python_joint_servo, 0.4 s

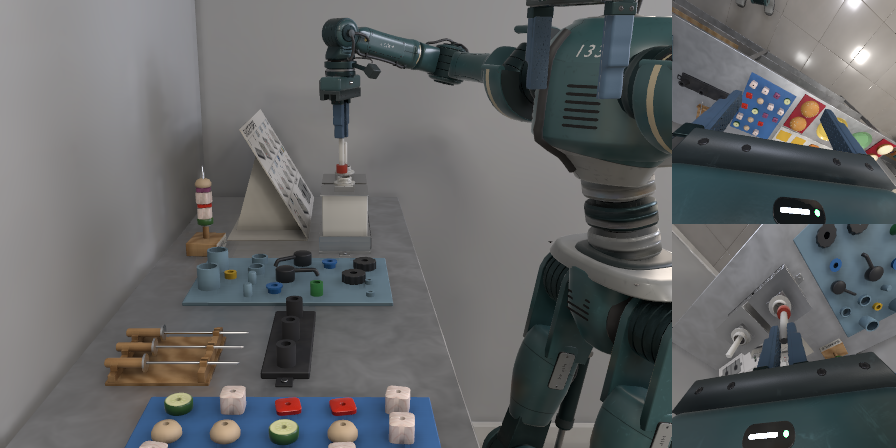R joints 133 90 -119 107 -86 104 -121, 350 -470 1134, -1 0 -100, 66 75 -1, 11. L joints 149 67 -116 106 119 -112 39, 351 348 1294, 0 0 -100, 0 100 0, 110. Torso joints 492. Base. Camera 763 942 1341, -26 -93 -27, -96 27 0
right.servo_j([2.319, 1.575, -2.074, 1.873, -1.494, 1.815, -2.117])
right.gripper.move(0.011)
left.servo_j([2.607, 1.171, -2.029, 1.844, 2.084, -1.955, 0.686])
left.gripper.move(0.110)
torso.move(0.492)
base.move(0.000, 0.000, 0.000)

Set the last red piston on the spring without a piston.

right.servo_j([2.331, 1.627, -2.056, 1.923, -1.530, 1.815, -2.115])
right.gripper.move(0.008)
left.servo_j([2.608, 1.172, -2.029, 1.846, 2.084, -1.956, 0.688])
